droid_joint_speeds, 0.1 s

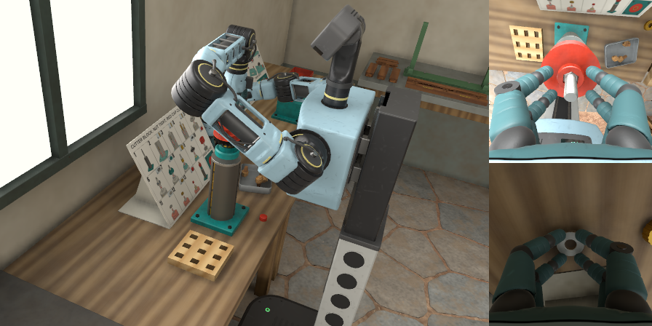R joints 69 43 -90 57 84 -69 -155, 558 -354 19, 0 0 -100, -99 16 0, 11, tips 19 -13 130, 19 14 130, -19 13 129, -19 -13 130. L joints 124 17 -90 104 -57 92 2, 335 -16 383, 1 0 -100, 8 -100 0, 40, tips 19 27 131, 19 -29 131, -19 -27 131, -19 30 131. Torso joints 661. Base. Camera -81 1073 954, 26 -80 -53, -92 -37 11

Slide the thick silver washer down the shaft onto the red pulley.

[0.21, 0.56, -0.06, 0.89, 0.05, -0.08, 0.23, 1.00, 0.000, 0.000, 0.000, 0.000, -0.011, -0.010, 0.000, -0.011, -0.010, 0.000, 0.010, -0.010, 0.18, 0.09, 0.22, 0.57, 0.03, -0.13, 0.23, 0.75, 0.000, 0.105, 0.021, 0.000, -0.155, 0.037, 0.000, -0.165, 0.040, 0.000, 0.157, 0.037, 0.006, 0.000, 0.000, 0.00]
